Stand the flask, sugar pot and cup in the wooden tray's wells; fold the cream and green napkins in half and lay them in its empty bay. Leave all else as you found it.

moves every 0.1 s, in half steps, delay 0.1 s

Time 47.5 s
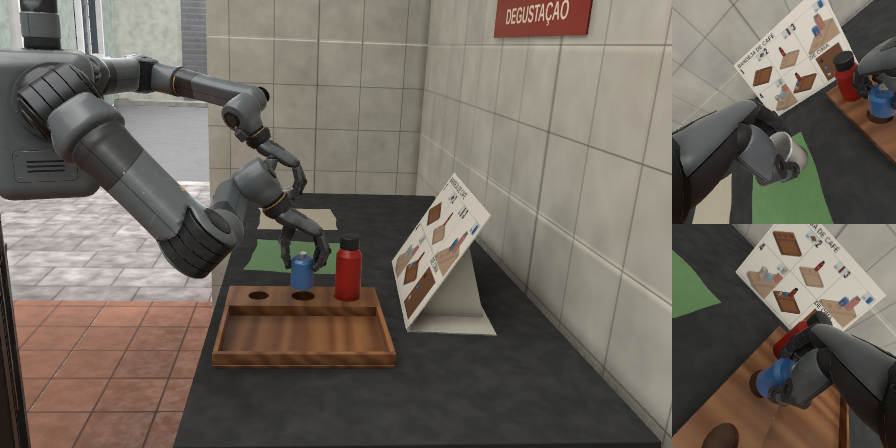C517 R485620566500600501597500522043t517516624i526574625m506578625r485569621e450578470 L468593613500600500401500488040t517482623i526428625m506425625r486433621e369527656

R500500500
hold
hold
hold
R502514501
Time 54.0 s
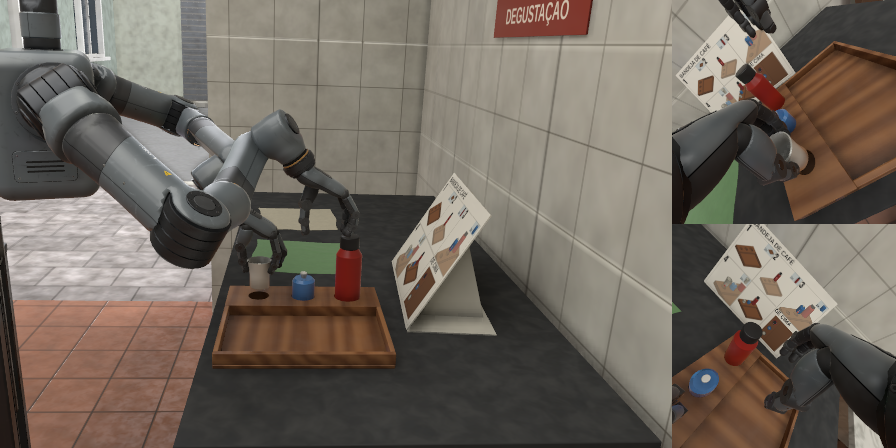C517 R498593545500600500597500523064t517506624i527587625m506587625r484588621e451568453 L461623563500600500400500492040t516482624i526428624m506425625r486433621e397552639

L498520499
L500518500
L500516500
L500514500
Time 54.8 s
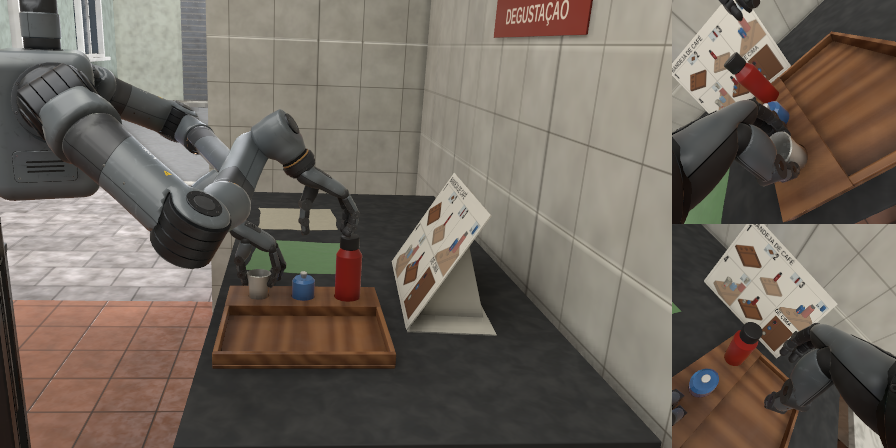C517 R498593545500600501597500523064t517506624i527587625m506587625r484588621e451568453 L461631563500600500400500492040t517482623i526428624m506425625r486433621e397555638

R500500500
L500498500
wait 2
L500508500
L500516500
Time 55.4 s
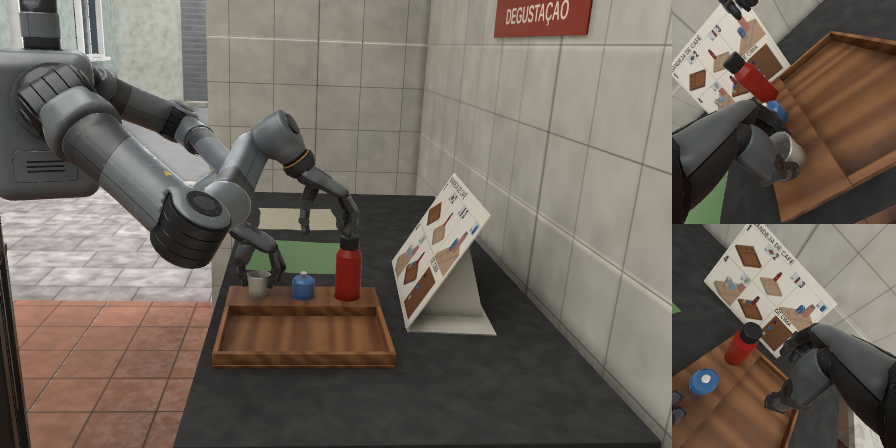C517 R498593545500600500597500523064t517506624i527587625m506587625r484588621e451568453 L461631563500600500400500492040t517482623i526428624m506425625r486433621e397556638

L500516500
L500510500t501490499i500505500m500505499
Lt500497500i500502500m500502500
Lt500501500i500499500m500499500r500499500
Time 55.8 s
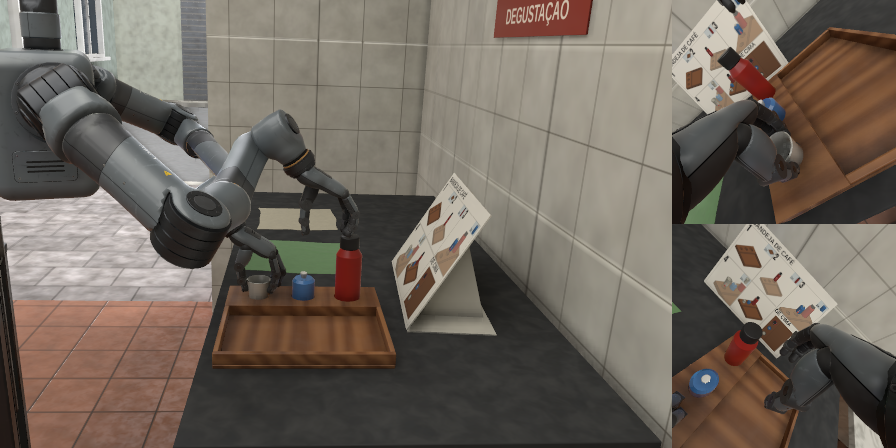C517 R498593545500600501597500523064t517506624i527587625m506587625r484588621e451568453 L461634562500600500400500493040t517483623i526427625m506425625r486433621e397557637

Lt500501500r500498500
Lt500501500i500498500m500498500r500497500
Lt500502500i500497500m500497500r500497500
Lt500505500i501493500m500494500r499493500
Lt500506500i501492500r499489500
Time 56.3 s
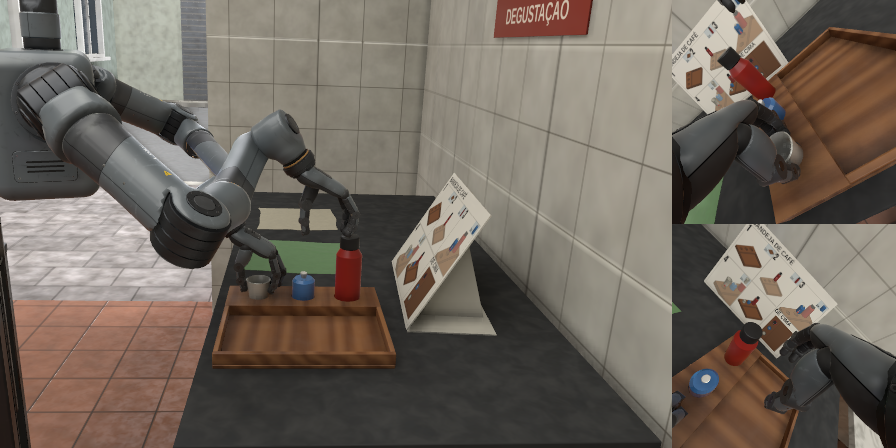C517 R498593545500600501597500523064t517506624i527587625m506587625r484588621e451568453 L461634562500600500400500492046t517485624i526424625m506421625r485430621e397557637

Lt500504500r499489500
Lt500501500r499492500
R502498501t500497500i500503500m500504500r500503500 L500496500t500501500i500498500m500499500
R516488499500494500500t500491500i501509500m500509500r499509500 L500478500t500506500i501494500m500494500r499493500
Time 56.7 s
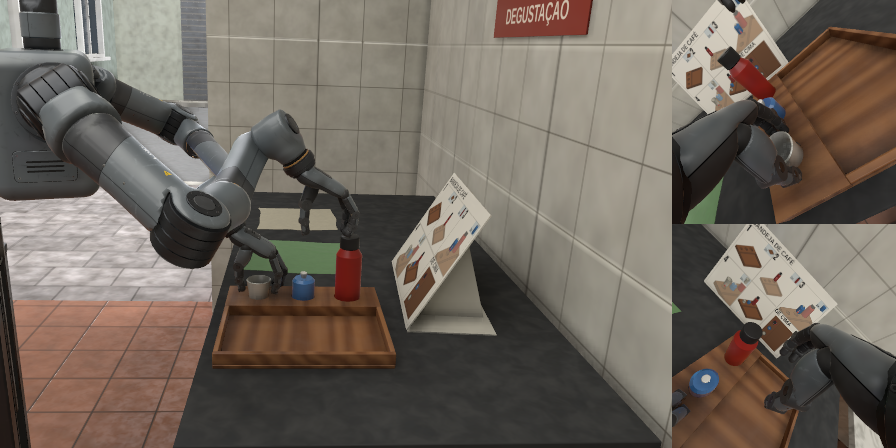C517 R498593545500600501597500523064t517506624i527587625m506587625r484588621e451568453 L461634563500600500400500492056t517490624i527418625m506417625r484418621e397557637

R534474495500488500500t500491500i501509500m500509500r499509500e512474490 L500458500t500501500i500498500m500498500r500498500
R551462493500482500500 L501442498t500506500i501494500m500494500r499494500
R558456492500480500500 L501434498500496500500t500510500i501490500m500490500r499490500
R553460494500482500500 L507420499500492500500i501490500m500489500r499489500
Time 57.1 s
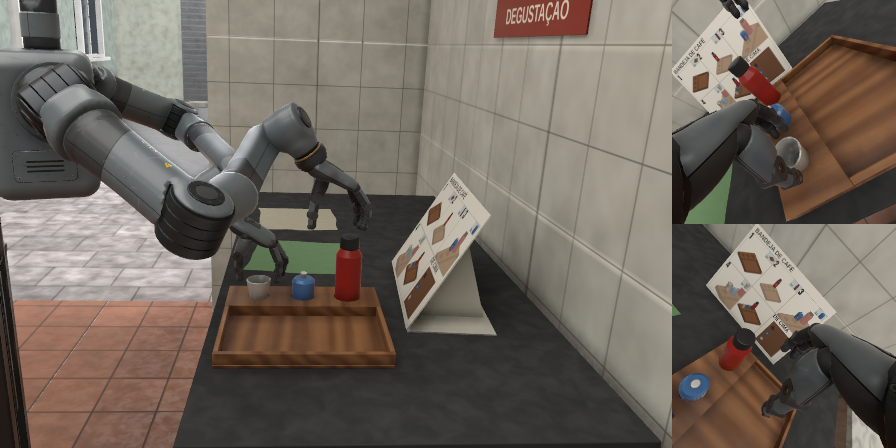C517 R504588544500600500595500531082t517497624i528596625m506596625r483597621e454563452 L461626562500600500400500492063t517493624i527413625m506414625r484413621e397553639

R539468495501486498500 L509410500500486500500t500507500
R519484499 L513408500500480500500
R505494498500498500500 L516418499502476501500e524478488
L514450499502478501500
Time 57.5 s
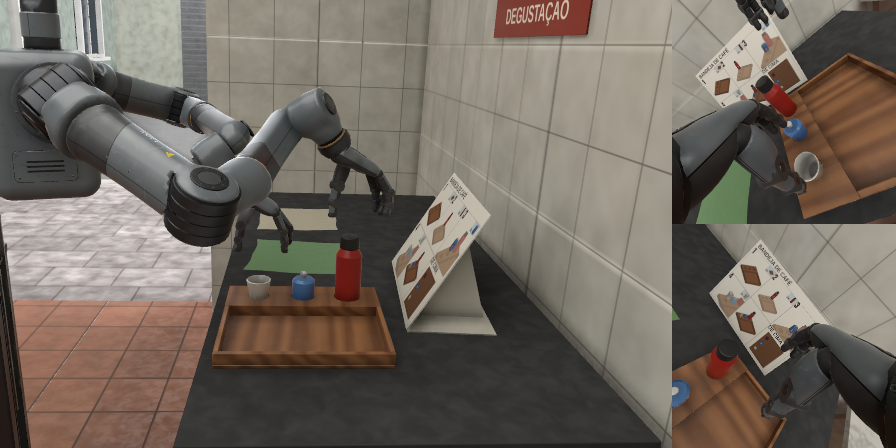C517 R513582543501600500592499540083t517497624i528597625m506596625r483597621e456559452 L463608563501600500402501482084t516503624i528404625m506403625r483403621e400545639

L513486498500482500500
L507500499500490500500
hold
R499500502
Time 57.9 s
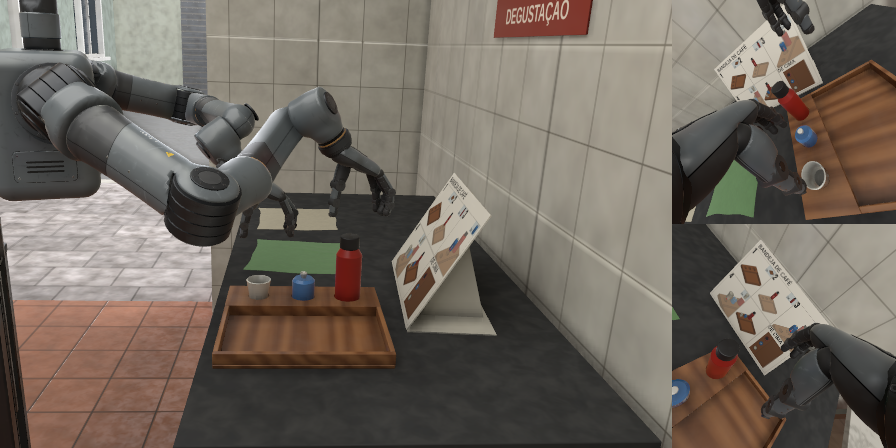C517 R513582543500600500591500540083t517497624i528597625m506596625r483597621e456559452 L465602562500600500405500469084t516504624i528404625m506403625r483403621e404545636

L500500500
B499500501
B492500510
B478499527
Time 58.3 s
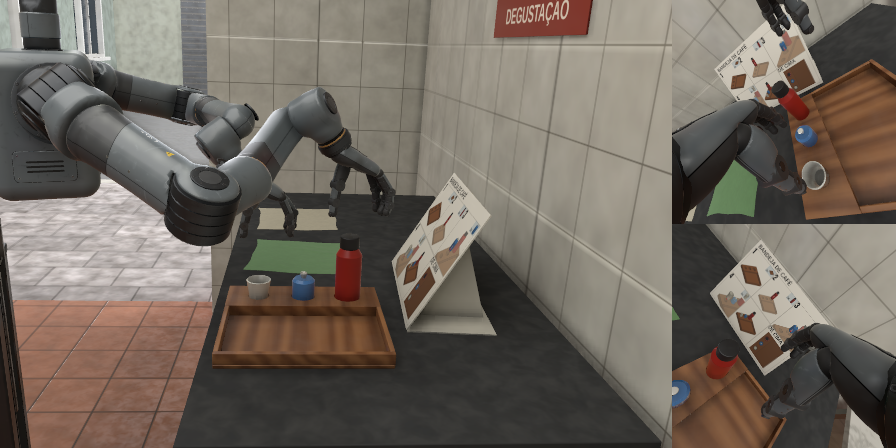C517 R513582543500600500591500540083t517497624i528597625m506596625r483597621e456559452 L465602562500600500405500469084t516504624i528404625m506403625r483403621e404545636

L495498502 B464498547
R484490501501500498500 L486494501 B455498558
R483490502 L484494501499498497500 B451497560
B454498556
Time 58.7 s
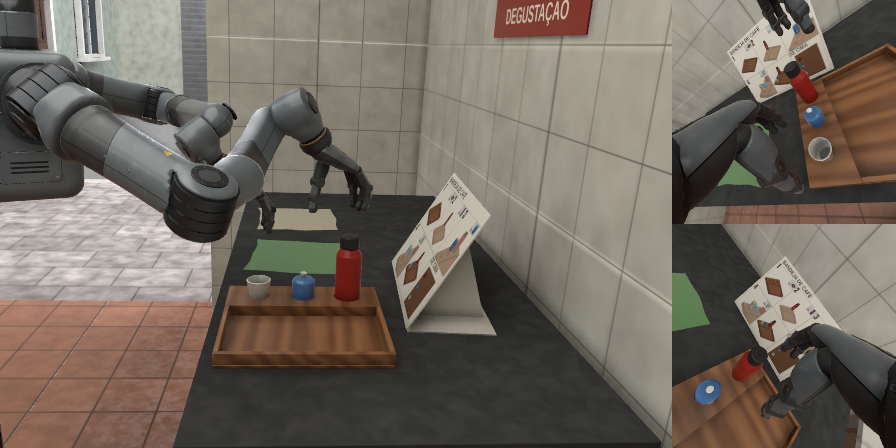C517 R494582558500600500585500553083t517497624i528597625m506596625r483597621e450559461 L444602570500600500410500456084t517504624i528404625m506403625r483403621e368545634

B463498545
R513508498 B477499526
L511504501 B493500509
R509504500 L509504500 B506500503
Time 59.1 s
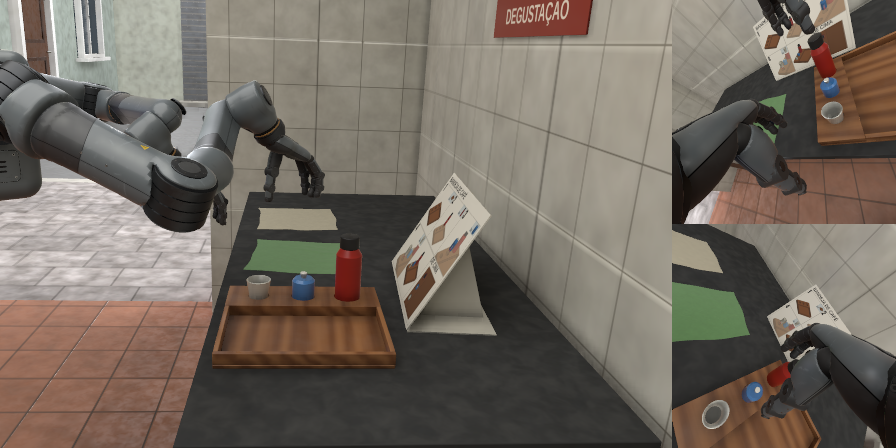C517 R476581568501600501578499563083t517497624i528597625m506596625r483597621e446559465 L425601574501600500417501445084t517504624i528404625m506403625r483403621e347545630

R508504502 B516500510
B525500522
R501502507 L499500506 B533501532
B540501539
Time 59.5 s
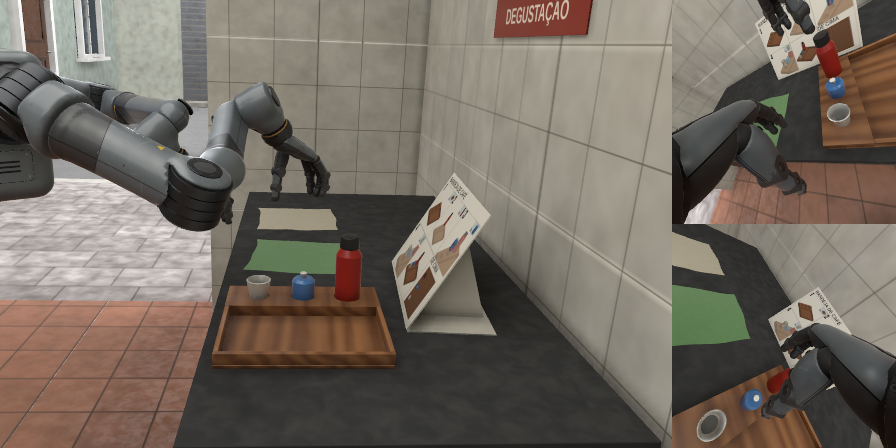C517 R480581574500600501577499564083t517497624i528597625m506596625r483597621e451559471 L429601579501600501418501443084t517504624i528404625m506403625r483403621e350545634

B547502544
B553502548
B559503552
L501502503 B563503554
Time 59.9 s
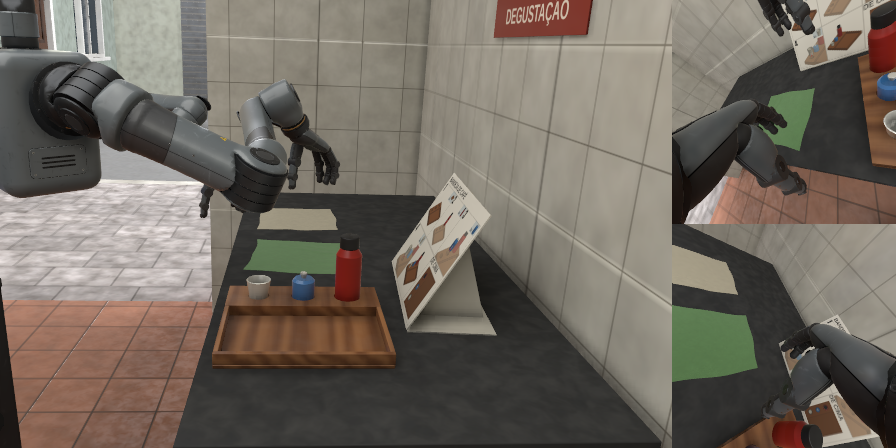C517 R486582607500600501568499574083t517497624i528597625m506596625r483597621e471559501 L434601605501600500426501433084t517504624i528404625m506403625r483403621e348545648

R498500504 B566504557
B567504558
B567504558
B565504556
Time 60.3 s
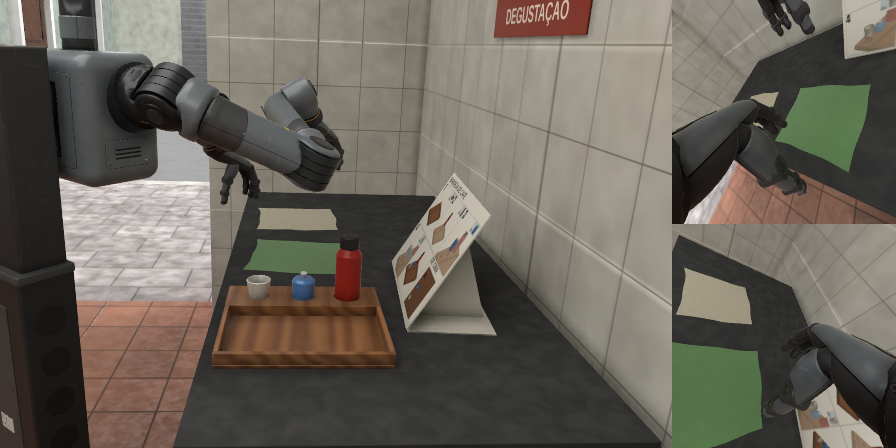C517 R488582657500600501552500585083t517497624i528597625m506596625r483597621e495559555 L438602646500600500440500420084t517504624i528404625m506403625r483403621e344545673

B564504554
B560503550
B555503545
B549502542
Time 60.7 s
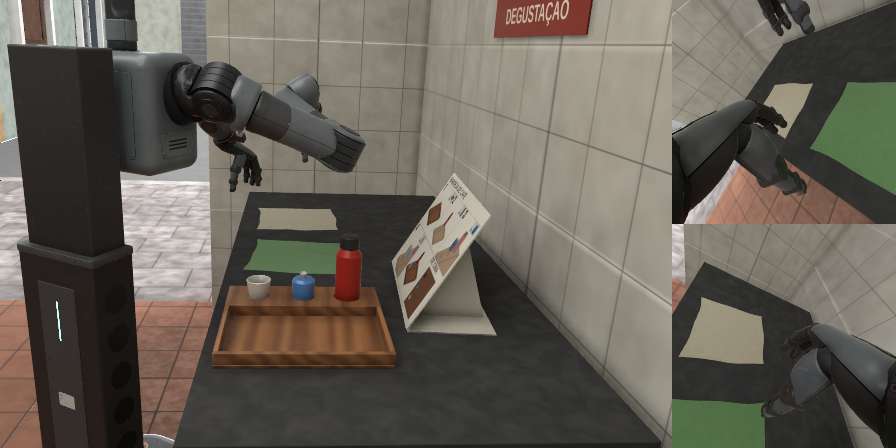C517 R483582694500600500539500592083t517497624i528597625m506597625r483597621e504559589 L435602676500600500452500412084t517504624i528404625m506403625r483403621e339545687

B542502536
B534502528
R499496493 B525501521
B516501512
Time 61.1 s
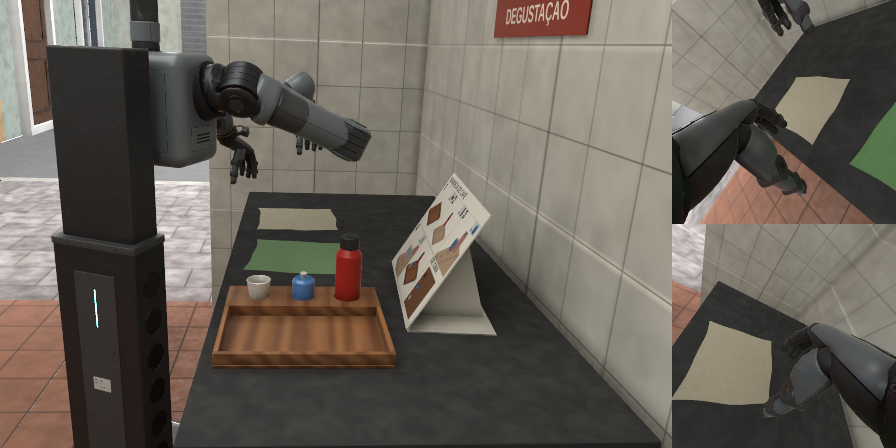C517 R474582726500600500527500596083t517497624i528597625m506597625r483597621e508559625 L429602701500600500464500407084t517504624i528404625m506403625r483403621e332545701

R502496492 L501496494 B508501505
hold
hold
hold
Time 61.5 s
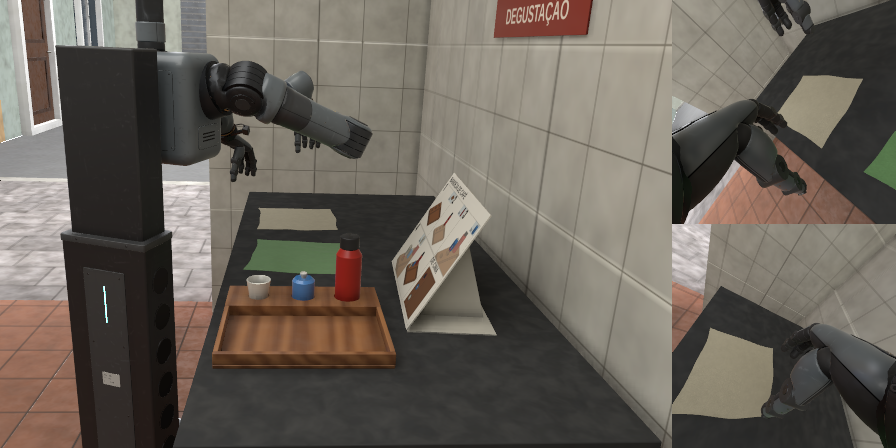C517 R474582729500600500526500596083t517497624i528597625m506596625r483597621e509559627 L429602704500600500465500406084t517504624i528404625m506403625r483403621e332545703

hold
R501502503 L501502503
hold
hold
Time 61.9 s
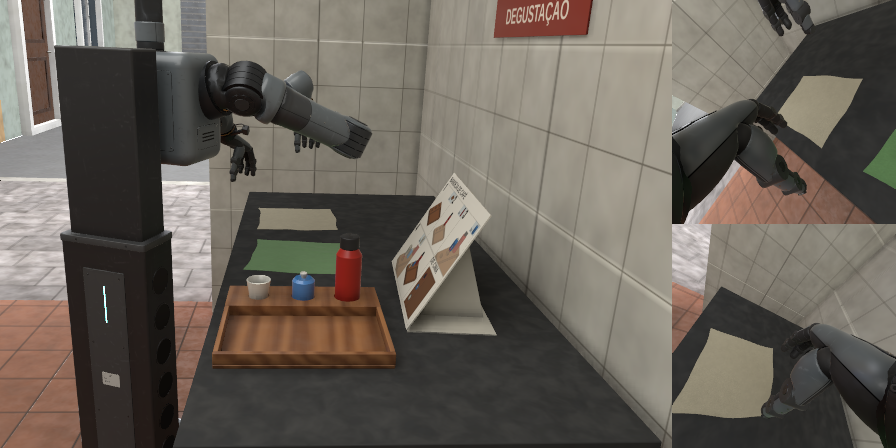C517 R473582729500600500526500597083t517497624i528597625m506596625r483597621e509559627 L428602704500600500465500406084t517504624i528404625m506403625r483403621e332545702

hold
R510520512500494500500 L507510522500492500500 B500500500
R520544526500488500500 L517522550500486500500
R530566541500484500500 L525530572500480500500
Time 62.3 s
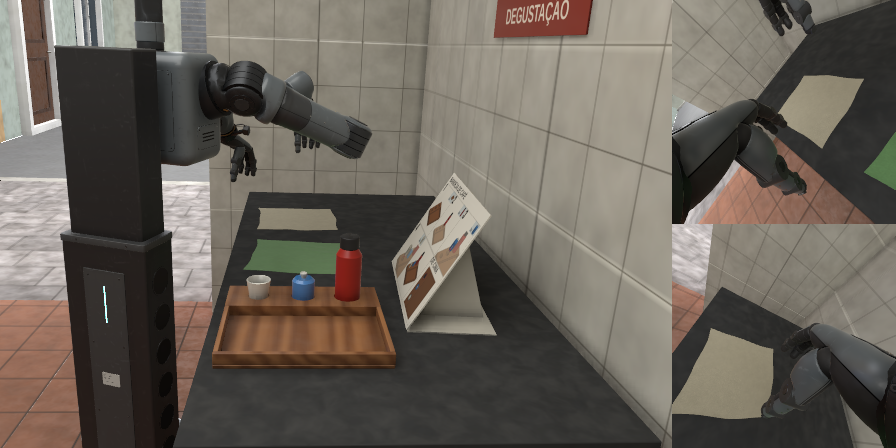C517 R474583729500600501524499597083t517497624i528597625m506597625r483597621e508560627 L429602705500600501467501406084t517504624i528404625m506403625r483403621e333545702

R536574548500482500500 L531532584500476500500
R537578551502480501500 L532534589500474500500
R537578549502480501500 L531534591501474498500e552520496
R536580548502480501500 L530536588501476498500e557522491
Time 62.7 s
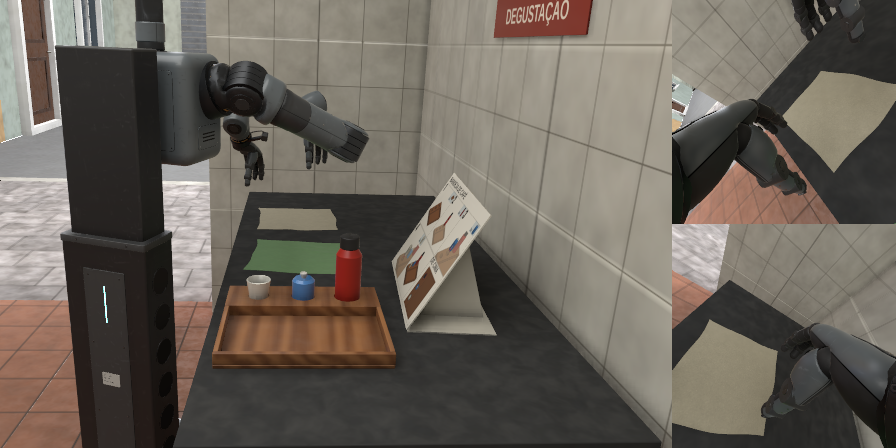C517 R482601740500600500509500600083t517497624i528597625m506597625r483597621e505563630 L436610725500600500486500401084t517504624i528404625m506403625r483403621e345549702

R534580547502482501500 L530542586503476499500
R532576542503484499500 L527546577503478499500
R527570535503486499500 L523544564500482500500
R518550525502488501500 L516534547501486498500e552496491
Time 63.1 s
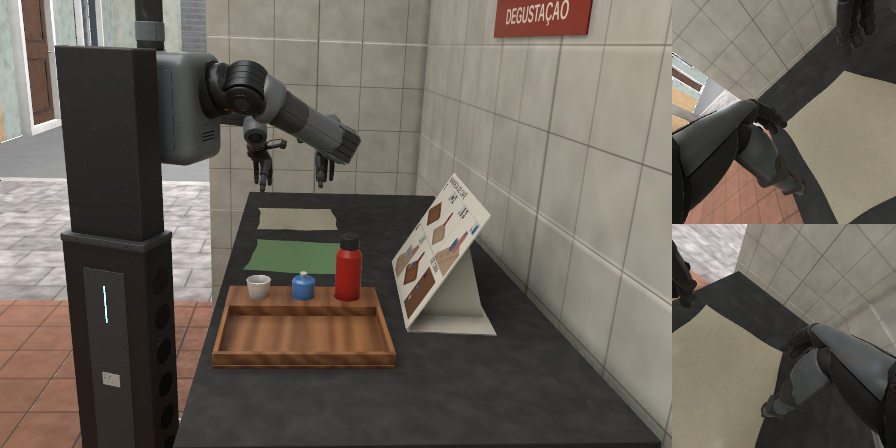C517 R489616749500600500497500600083t517497624i528597625m506597625r483597621e501565635 L442618741500600500501500400084t517504624i528404625m506403625r483403621e355552700

R510532516500492500500 L510522528503490499500e535492494
R505516507 L503512515e521498495
R503508504 L502508505
hold
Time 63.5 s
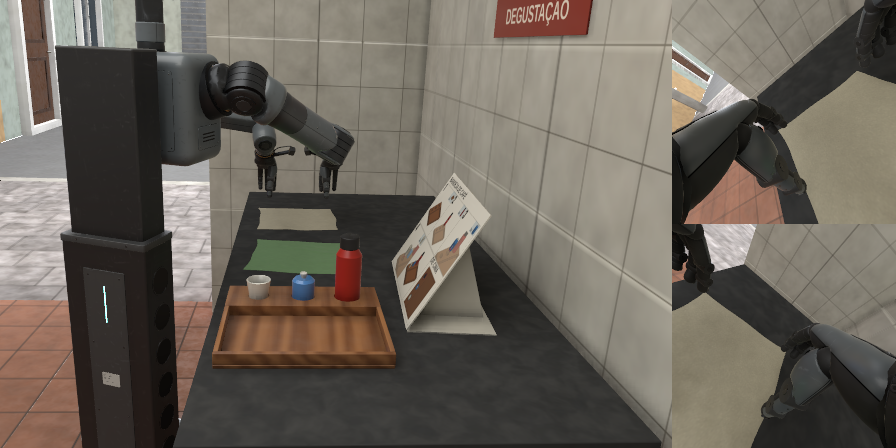C517 R492624753499600500491500600083t517497624i528597625m506597625r483597621e497566640 L445624749500600500509500400084t517504624i528404625m506403625r483403621e364552698

hold
R500500500 L502500501
hold
L500498500
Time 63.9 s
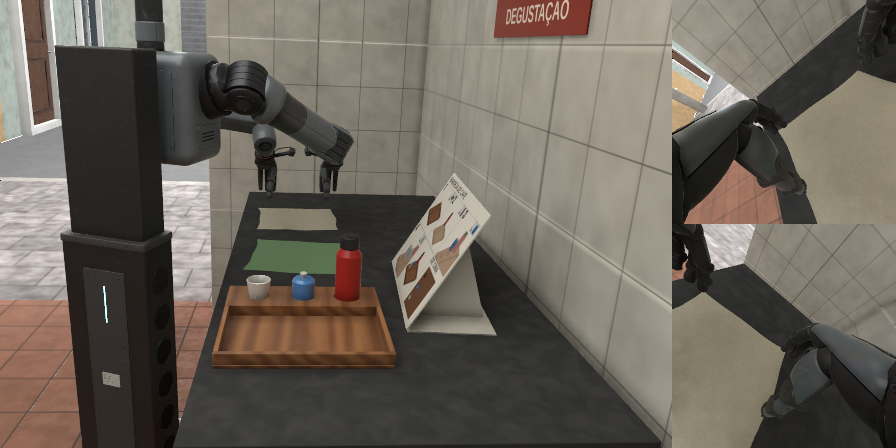C517 R493625753500600500491500600083t517497624i528597625m506597625r483597621e497566640 L445625749500600500509500400084t517504624i528404625m506403625r483403621e364552697

hold
R498504499 L498504499500498500500
R498522499498498499500 L499524497498498499500
R500546500 L500546496496498500500
R500564500496498500500 L502564496496498500500e526514484
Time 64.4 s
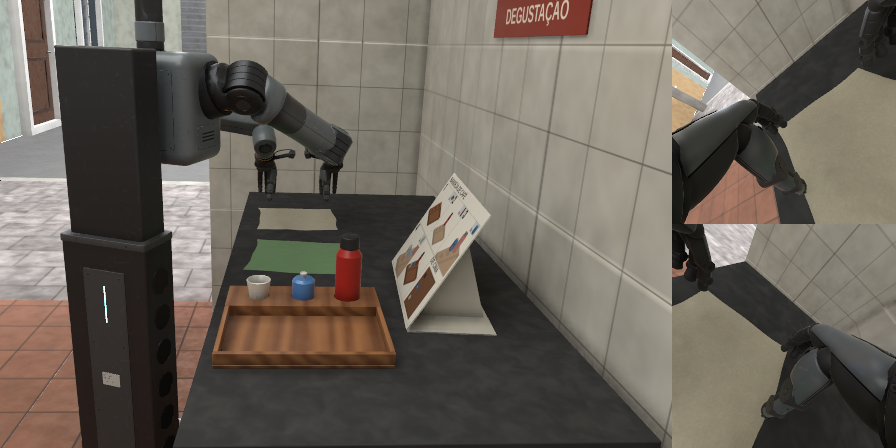C517 R492629753500600499490501600083t517497624i528597625m506597625r483597621e496567641 L445629748500600499510499401084t517504624i528404625m506403625r483403621e366554696

R501570498 L501570498e530516482
R500554500 L500556500498500499500
R498540499 L499538497
R498528499 L499526497
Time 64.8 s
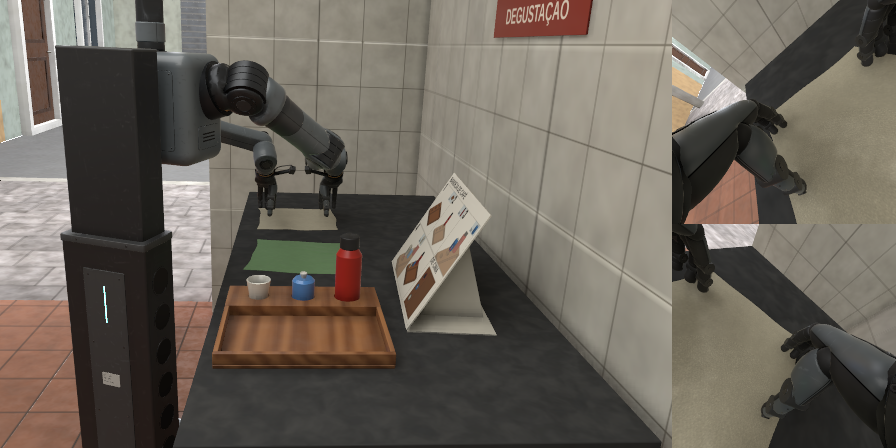C517 R492641753500600497490503599083t517497624i528597625m506597625r483597621e492570643 L445641748501600497511497401084t517504624i528404625m506403625r483403621e371556693

R500520500 L498522499
R500510500 L500512500
R500504500
Rm500501500 L500506500
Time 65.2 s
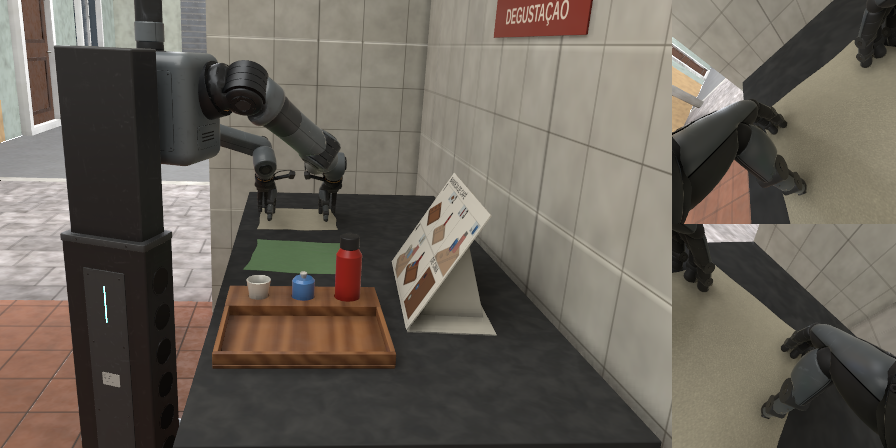C517 R492644753500600498490502599083t517497624i528597625m506597625r483597621e489571644 L445644748501600498511498401084t517504624i528404625m506403624r483403621e373558691

hold
Rt500501500i500497500m500498500r500497500 Lt500498500i500502500m500503500r500502500
R501502498i500499500m500499500r501494500 L501504498t500497500m500501500r501507500
R502502496t500506501i500496501m500498500 L500500496t500492501i500504501m500503500
R501502494t500503500i500496500m500495500r500497500 L502500492t500497500i500504500m500505501r500502500
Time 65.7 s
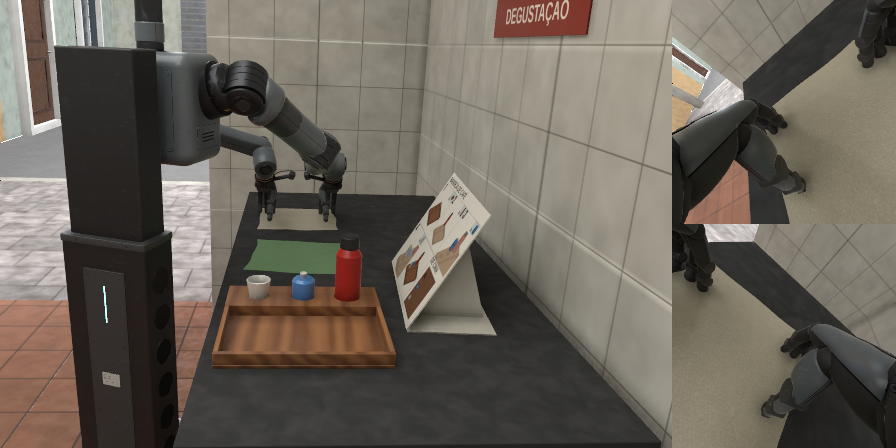C517 R492644752500600498490502599082t517498624i528595625m506597625r483593621e489571644 L445644748500600498511498401081t517501624i528405625m506403624r483407621e373558691

R502502492m500495500r500497500 L500500491t500498500i500501500m500502500r500502500
R500502491t500501499m500495500 L500500491t500495500i500503500m500504500r500502500
R500502491t500502499i500496500m500495500r500495500 L501502494500500500500t500498500i500502500m500505500r500504500
R502502492t500503500i500496500m500495500 L501502494t500497500i500503500m500505501r500504500
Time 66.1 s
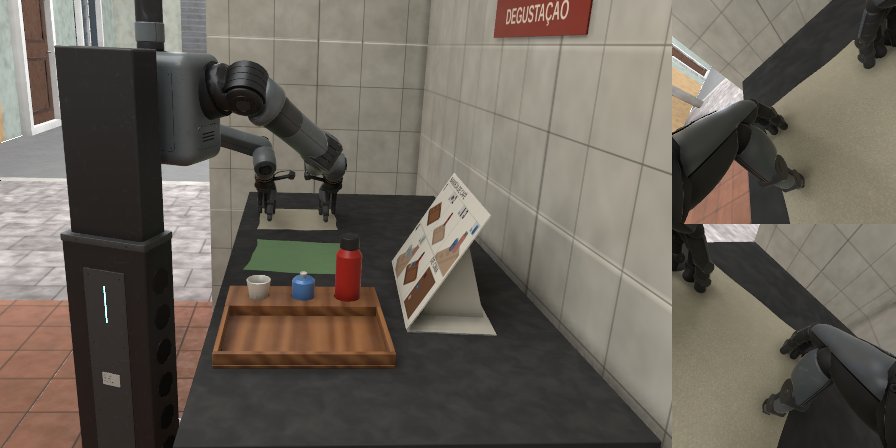C517 R492644751500600498490502599075t517501624i528591625m506595624r484590621e490571643 L445644746501600497511497401073t517496624i528409625m506405624r484410621e372558692

R502502492500500500500t500504500i500496500m500492500r500495500 L502500492500500500500t500498499i500503499m500508500r500504500
R502504496508500502500t500505500i500496500m500495500 L500502496507500499500i500503499m500511500r500504500
R500504500514500503500i500496500m500493500r500495500 L501504498515500501500t500497500i500504500m500512500r500505500e509490500
R499502502511500501500t500504500i500495500m500495500 L501502503512500502500t500495500i499506500m500505500
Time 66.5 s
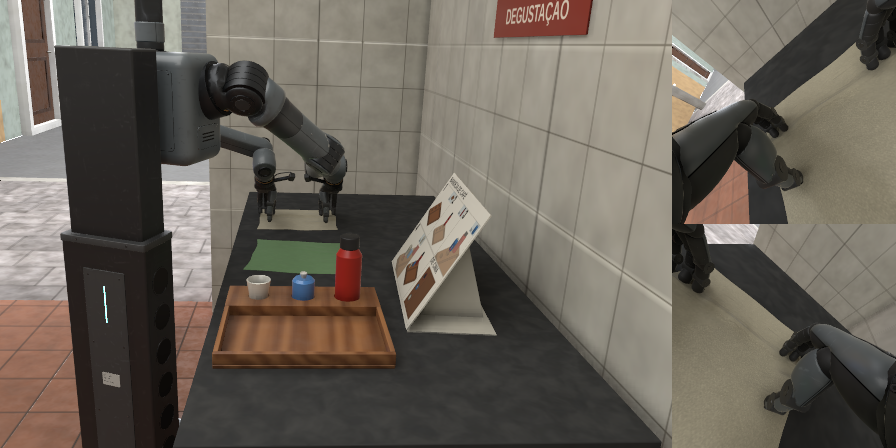C517 R493645750499600502490498599066t517505624i527585625m506589624r484584621e492572640 L445644746501600502511502401064t517494623i527413624m506413624r484415621e371558692

R500504504t500505500i500496500m500495500r500496500 L500502504i499506500m500505500r500505500
R500506509t500505500i500496500m500495500r500497500 L498504508i500505500m500504500
R499506511t499508500i500495500m500495500r500496500 L498504512t501495500i500505500m500505500r500505500
R499506511t499502500m500495500 L498504512i500505500m500504500
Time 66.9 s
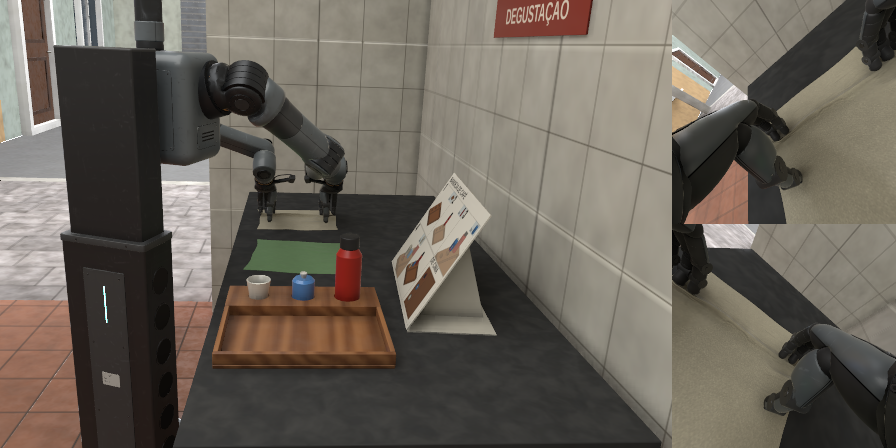C517 R493644751499600505490495599060t517504623i527580625m506582624r485579621e492573639 L446644746500600505510505401056t516493623i527420624m506421624r485421621e373557692

R499504511i500495500m500495500r500495500 L499504511t500492500i500505500m500505500r500505500
R500504509t500502500m500495500 L500504509t500497500i500501500m500501500r500505500
R500504509i500495500m500495500r500495500 L499504511t501490500i500503500m500502500r500505500
R499504511m500495501 L497504510t502484499i500506499m500503499
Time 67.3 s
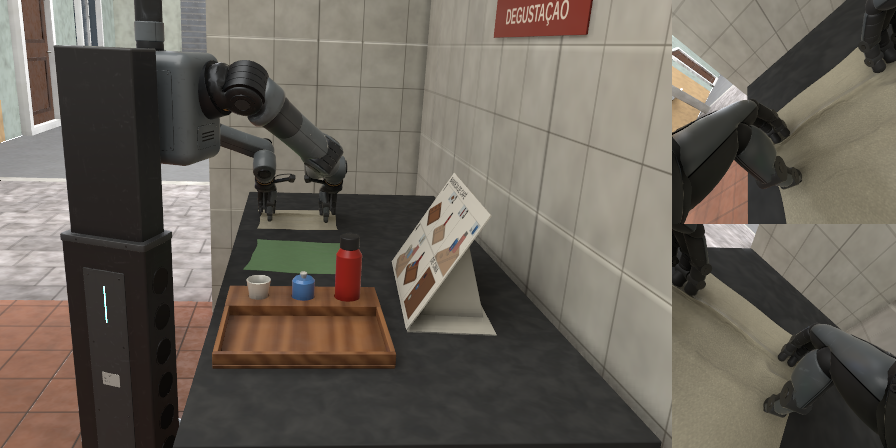C517 R492645752499600505490495599057t517502623i526575625m506577624r485575621e491573640 L446644747500600505510505401051t516492623i526424624m506424624r485426621e373557692

Ri500495500m500495501r500496500 L497504510t502480498i499508499m500504499r500502500
R499506506500500500500m500495500 L498506508497500501500t501482498i499508499m500505499r500503500
R500506504496500500500t500510500i500497499m500499499r500495500 L500506504494500499500t501487498i499507499m500506499r500505500
R499506502t500517500i500494498m500498498r500495500 L502504501t500491498i499507499m500506499r501506500
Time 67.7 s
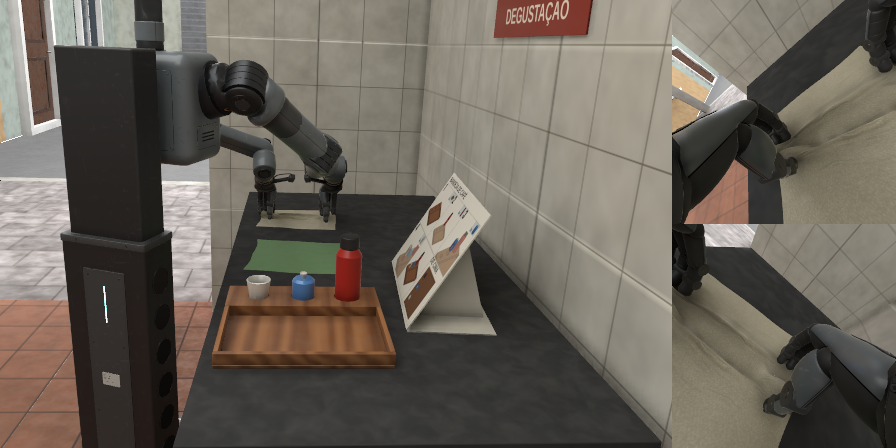C517 R492645753499600503490497599051t517503623i526570625m506571625r485570621e490572642 L445645748500600503510503401024t518472622i525433623m506430623r485430621e373557691

R499506502t501522499i499492498m500497499 L500504500t500493499i500506499m500506500r501506500
R500506500t501521499i499493499m500496499r500497500 L501502498502500501500t500494499i500505499m500505500r500505500
R498506499t501519499i500494500m500496500r500497500 L501502498i500504499m500504500r500505500
R498508499504500500500t501516498i499494499m500494499r500495500 L502502496502500501500t500496499i500504500m500504500r500504500
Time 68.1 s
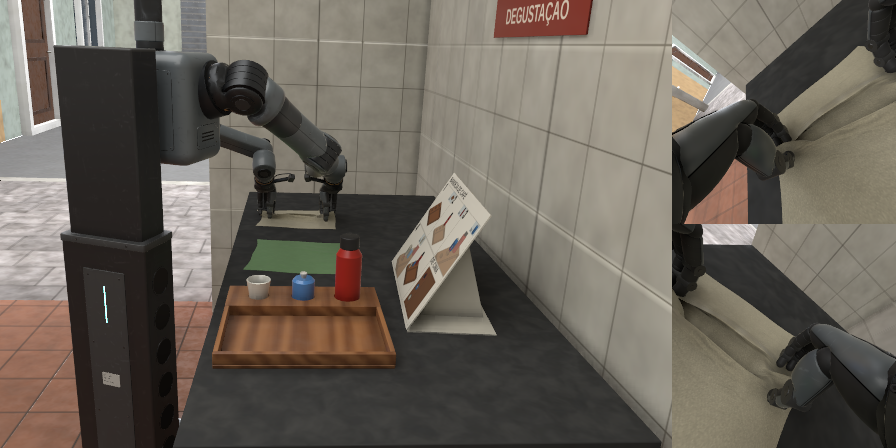C517 R492645752500600502490498599031t516516623i525561623m506567623r486565621e490572642 L445645748500600503510503401010t518465620i525440622m506436623r486437621e373557691

R499508502506500501500t501515498i499494499m500494500r501494500 L501502498504500502500t500496499i500504500m500504500r500504500
R500508500t501515498i500494499m500494500r501494500 L501502498i500504500m500504500r500503500
Rt501513498i500495500m500495500r500495500 Lt500497500i500504500m500504500r500503500
R499508502t501512498i500495500m500495500r500495500 L502502501t500497500i500504500m500503500r500503500
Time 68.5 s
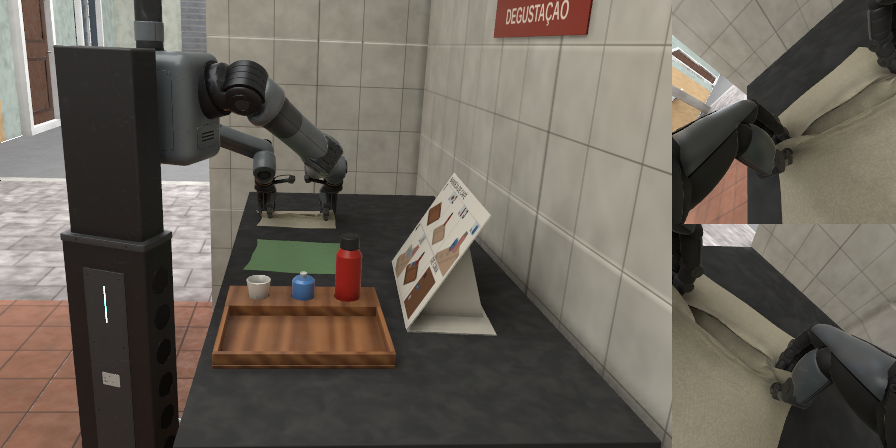C517 R493645751499600504490496599018t517524622i524555622m506561623r486559621e491573640 L445645747500600505510505401003t518461620i524443622m506440623r486441621e373557691

R499508502t501511498i500495500m500495500r500495500 L501502498t500496500m500503500r500503500
R500506500t501511498i500495499m500496499r500495500 Lt500495499i500504499m500504499r500504500
R500506500t502511498i500495499m500496499r500495500 L501504498t501495499i500505499m500505499
R499504502t501510498i500495499m500496499r500496500 L501502498t501494499i500506499r500503500
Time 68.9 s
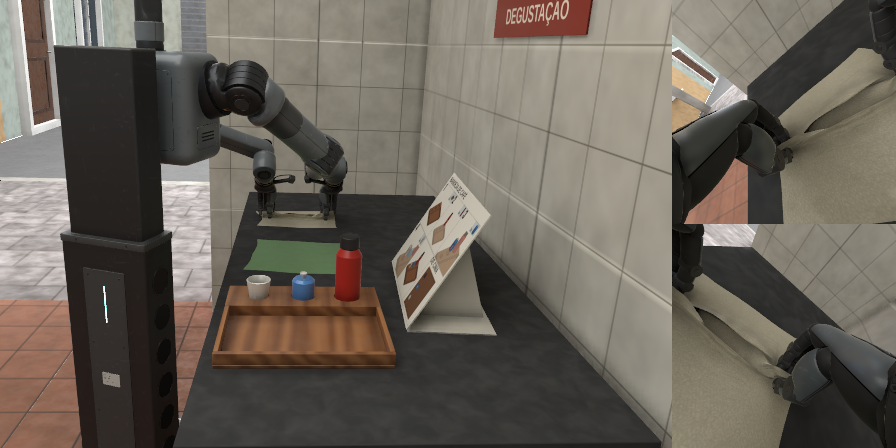C517 R493645751499600504490496599004t517532621i524549622m506555623r487553621e491573640 L445645746500600505510505401001t518460621i524444623m506442624r487445621e373557691

R499502502m500496500r500497500 L502500496t501494498m500505499
R500500500t501508498i500495499m500496500r500497500 L502500496t501493498i499507498m500505499r500503499
Rt502509498i500494499m500497500 Lt501492497m500505498
R498500499t502509498i499493498m500497500 L501500498i499508497m500505498
